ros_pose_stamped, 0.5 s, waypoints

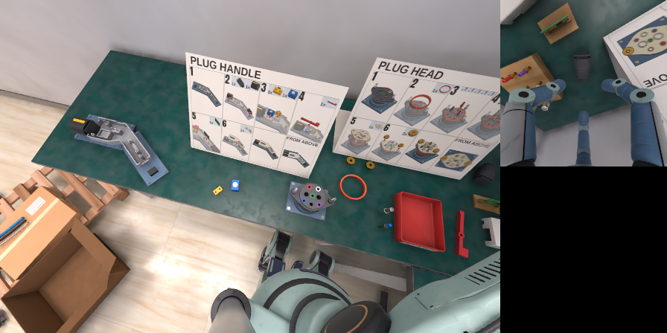R 574 -363 122, 12 -2 -99, 72 69 7, 63, tips 0 -39 147, 34 20 147, -34 20 147. Base. Camera 28 235 642, 32 16 -93, 45 -90 0
pose: {position: {x: 0.5745, y: -0.3633, z: 0.1219}, orientation: {x: 0.394, y: 0.917, z: 0.012, w: 0.058}}
gripper: {position: 0.0628}
thumb: {thumb_x: 0.0000, thumb_y: -0.0394, thumb_z: 0.1468}
index: {index_x: 0.0342, index_y: 0.0196, index_z: 0.1466}
middle: {middle_x: -0.0340, middle_y: 0.0198, middle_z: 0.1467}
base: {forward: 0.0000, left: 0.0000, turn_left: 0.000}

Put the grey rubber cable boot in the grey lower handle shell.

pose: {position: {x: 0.5762, y: -0.3672, z: 0.0624}, orientation: {x: 0.368, y: 0.928, z: 0.012, w: 0.060}}
gripper: {position: 0.0633}
thumb: {thumb_x: 0.0000, thumb_y: -0.0397, thumb_z: 0.1469}
index: {index_x: 0.0346, index_y: 0.0197, index_z: 0.1467}
middle: {middle_x: -0.0343, middle_y: 0.0199, middle_z: 0.1467}
base: {forward: 0.0000, left: -0.0001, turn_left: 0.000}
